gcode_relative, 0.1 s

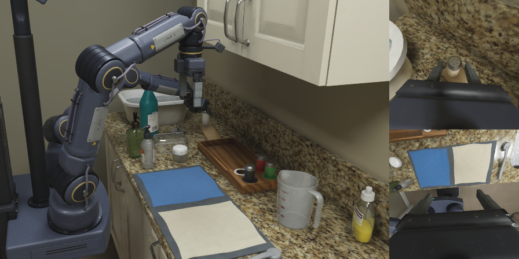R 413 -167 379, 0 0 -100, 0 -100 0, 110. L 752 538 84, 64 42 -65, 56 -83 1, 54. Base. Camera 3 -1282 717, 34 88 -35, 94 -35 2

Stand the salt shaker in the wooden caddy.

T2 G91 G1 X3.4 Y2.5 Z-3.8
